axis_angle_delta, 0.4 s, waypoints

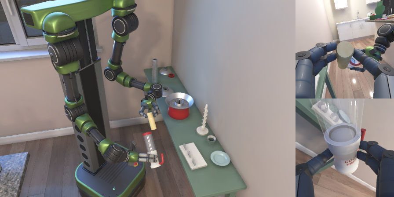R 492 -131 811, 75 60 -27, 55 -36 75, 39, tips 0 -28 145, 12 28 146, -12 28 146. L 380 15 967, 63 -78 5, -74 -62 -26, 27, tips 0 22 145, 12 -22 146, -12 -22 146. Base. Camera 936 -833 1806, -45 67 -58, 84 55 -1

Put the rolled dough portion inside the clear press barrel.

right position: -0.1 0.0 0.1; rotation: 1.00 -0.04 -0.04 0.1; gripper: 2.5; thumb: 0.0 3.2 -1.3; index: 0.0 -2.6 -0.9; middle: 0.0 -2.4 -0.8
left position: -3.6 -2.8 0.0; rotation: -0.20 -0.79 -0.59 5.1; gripper: 1.2; thumb: 0.0 -0.3 -0.1; index: 0.0 0.2 -0.1; middle: 0.0 0.3 -0.1
base: 0.0 0.0 0.0
